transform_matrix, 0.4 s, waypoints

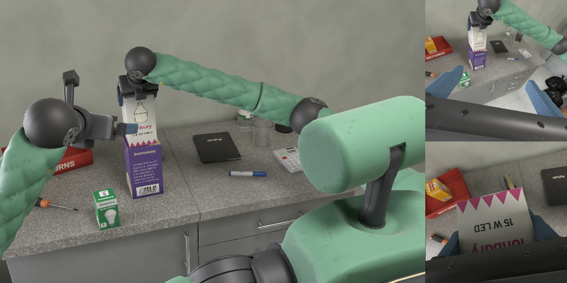R 906 268 330, 61 1 -79, 3 -100 0, 89. L 457 393 487, 76 -47 -45, -54 -84 -2, 110. Camera -444 445 946, 83 -26 -50, -30 -95 0
right matrix: 0.794 0.029 0.607 0.906 0.026 -1.000 0.014 0.268 0.607 0.005 -0.795 0.330; gripper: 0.089
left matrix: 0.372 -0.538 0.757 0.457 -0.256 -0.843 -0.473 0.393 0.892 -0.018 -0.452 0.487; gripper: 0.110

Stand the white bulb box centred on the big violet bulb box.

right matrix: 0.795 0.031 0.606 0.906 0.025 -1.000 0.019 0.268 0.606 0.000 -0.795 0.330; gripper: 0.110
left matrix: 0.371 -0.538 0.757 0.457 -0.258 -0.843 -0.472 0.393 0.892 -0.020 -0.451 0.488
